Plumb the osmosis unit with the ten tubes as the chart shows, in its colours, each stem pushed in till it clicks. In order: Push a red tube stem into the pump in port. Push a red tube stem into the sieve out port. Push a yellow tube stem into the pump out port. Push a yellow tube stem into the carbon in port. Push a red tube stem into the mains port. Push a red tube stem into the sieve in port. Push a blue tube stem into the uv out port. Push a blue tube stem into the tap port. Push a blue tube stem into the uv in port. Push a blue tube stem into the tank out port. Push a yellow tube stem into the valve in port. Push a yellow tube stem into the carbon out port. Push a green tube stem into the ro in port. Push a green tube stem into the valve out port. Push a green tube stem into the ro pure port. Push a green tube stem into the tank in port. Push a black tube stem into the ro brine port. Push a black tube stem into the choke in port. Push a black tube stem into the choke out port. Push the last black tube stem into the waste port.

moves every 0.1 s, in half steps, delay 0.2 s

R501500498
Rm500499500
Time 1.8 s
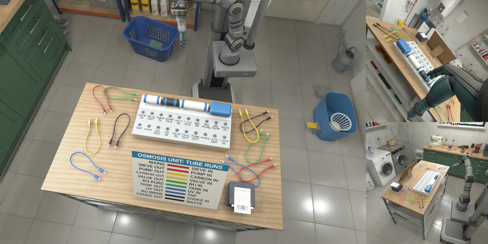C563 R506722492500600500502500400081t513490603i518589604m503590605e576699530

Ri498500500m500484499
Ri496500500m500463488
Ri496500500m501453468
Ri497500500m502465463
Rm501485473
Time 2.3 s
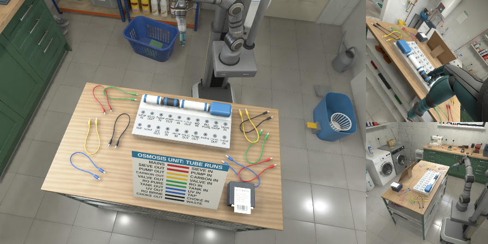C563 R506722492500600500502500400068t513490603i514589604m504552592e576699530

hold
Rm500499494
hold
R499504498
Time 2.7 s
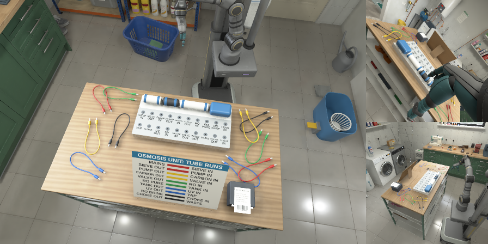C563 R506722492500600500502500400061t513489603i513589604m505537565e576699530

R499518498e500518500
R501534498e500536500
R501542498e500546500
R501532498e500536500
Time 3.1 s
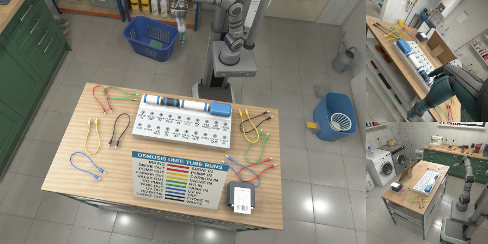C563 R506725492500600500502500400061t513489603i513589604m505536563e576701530

hold
hold
hold
hold
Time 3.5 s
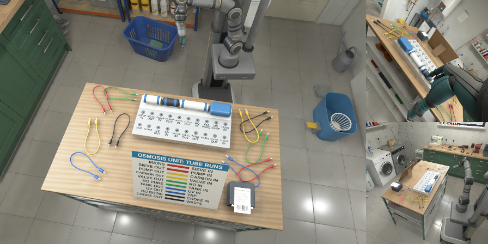C563 R506729492500600500502500400061t513489603i513589604m505536563e576706530

hold
R515492483504498501500t500504501i500496501
R533482466508496500500t500510501i500491501
R560470442515492500500t500512501i500488501
R578466429518488501500t500513500i500487500
R595464421520484504500t500512500i500488500
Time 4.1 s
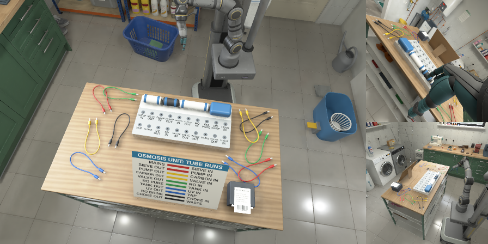C563 R509727489500600502503502400050t513496605i513582605m505536563e578705529

R604464419522484504500t500512500i500488500
R609466423521484506500t500513500i500489500
R613470426518484509500t500510499i500491499m500500499
R615474431516482511500t500498500i500499500
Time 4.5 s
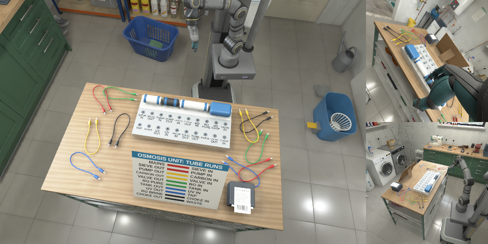C563 R526721476497599515512515402028t513511605i513566605m505536563e582704529

R619478434513482512500t500501500i500498500
R620480436511482513500t500507499i500492499
R621482441508482515500t502524493i503477493m500500498
R624484444506480516500t500501500i499500500m500500501
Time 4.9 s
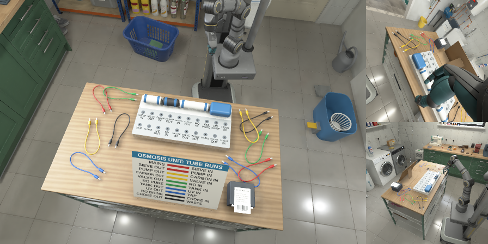C563 R546716465488596524520526406020t513516604i513561605m505536562e586704529

R625486446501480517500i499508502
R627488449497478518500
R626490453493480517500i499505501
R625492454491478516500
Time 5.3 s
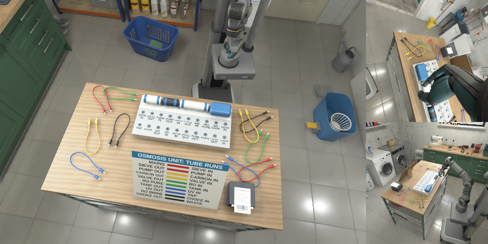C563 R568713455475593525528532410013t513521604i513557605m505536562e589704528

R627492455487478515500
R627492455483476516500
R628492457479476515500
R628492459476476512500
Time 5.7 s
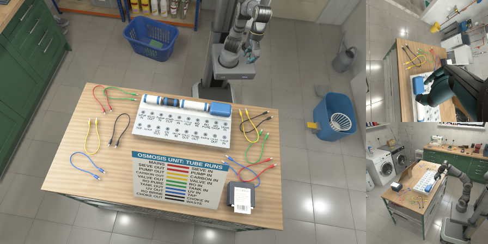C563 R590712447462591516537530412017t513519604i513560605m505536563e591704525

R627494461474476509500
R627496463473474509500
R627498463471472506500
R626498465468472503500
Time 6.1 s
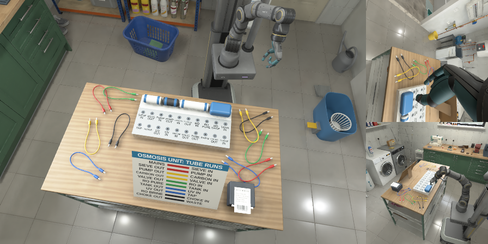C563 R612711439454589497547522414017t513518604i513560605m505536563e593705521

R623498468466470501500
R611500473469472500500
R595504479473476499500
R573506485480480496500
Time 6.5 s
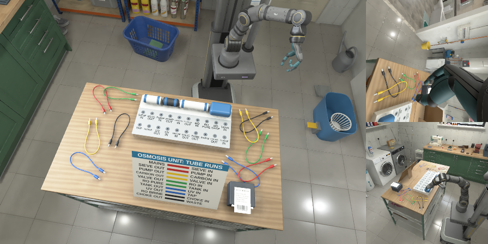C563 R635710433454584472561507421017t513518604i513560605m505536563e596706517

R553504490485486496500
R531502494490490497500
hold
hold
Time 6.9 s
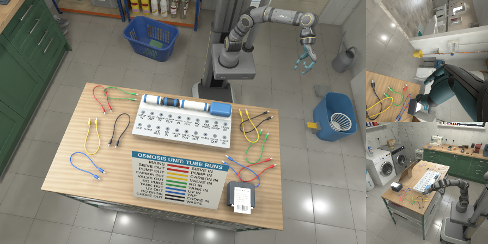C563 R648711430459581458569497428017t513518604i513560605m505536563e597706517

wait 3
R496500499
R495500496
hold
hold
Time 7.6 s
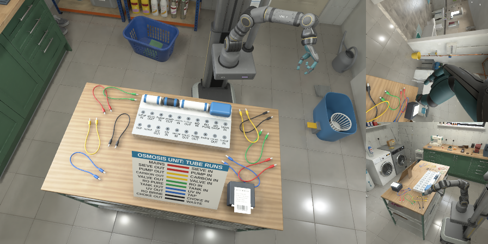C563 R649711430460580456570496429017t513518604i513560605m505536563e597706517

hold
hold
B501502499
B503510497
B506521494
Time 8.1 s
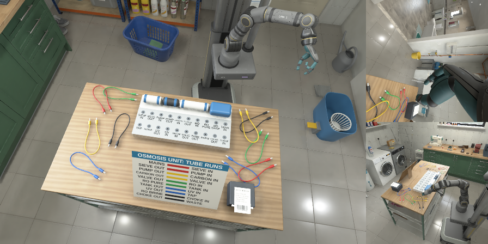C563 R649711430460580456570496429017t513518604i513560605m505536563e597706517

B510533490
B513543487
B516553484
B518560481
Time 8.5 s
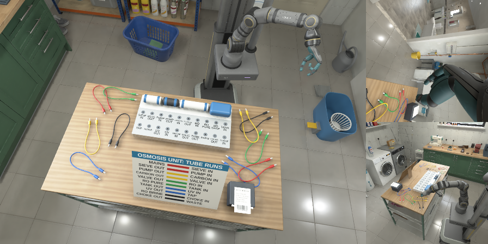C563 R655711426459580457569496428017t513518604i513560605m505536563e608706513

B520565479
B521568479
B522570479
B521569479
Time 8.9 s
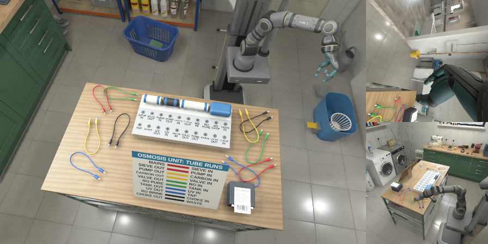C563 R673711416457580459565496424017t513518604i513560605m505536563e631706505

B520565480
B518560481
B517553483
B514544486
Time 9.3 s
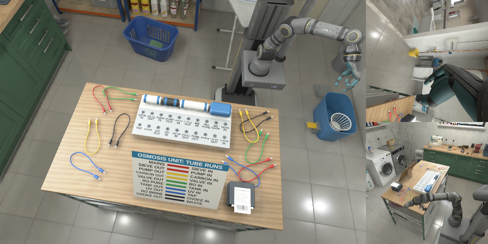C563 R693711403455580462561496421017t513518604i513560605m505536563e654706495

R496498501 B510533490
B506522493
B503511496
B501505496
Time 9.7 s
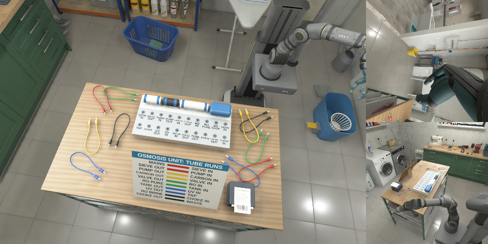C563 R704711394453580463558496418017t513518604i513560605m505536563e667706489

B500505492
B500511484
B500516476
B501522469
